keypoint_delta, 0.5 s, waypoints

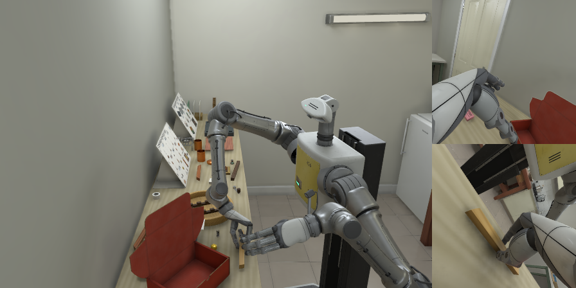R 87 926 1208, -3 87 -50, 100 0 -6, 6, tips 16 35 134, 17 66 135, 7 47 76, -11 44 68. L 104 640 872, -78 50 36, 55 28 79, 104, tips 9 10 133, 25 -112 135, 6 -113 135, -11 -113 131. Base. Camera 948, -1 37 93, 100 2 0

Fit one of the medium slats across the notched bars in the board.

R500478500505500500493500501t501514496i502487496m500500494r500501494 L500500500501500500501499500 B500500500
